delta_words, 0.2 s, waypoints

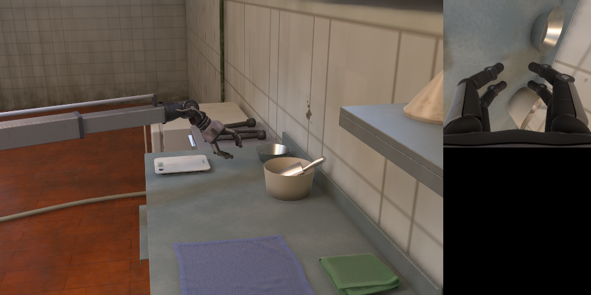R 39 622 1738, 70 70 10, 65 -69 30, 41, tips 19 -30 147, 18 27 147, -18 27 147, -18 -28 147. Camera 713, 0 33 94, 100 1 0

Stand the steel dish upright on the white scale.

R right 35 up 27 away 27 tipaway 7 ccw 4 tipright 7 close 17t500504499i500491498m500491498r500510498
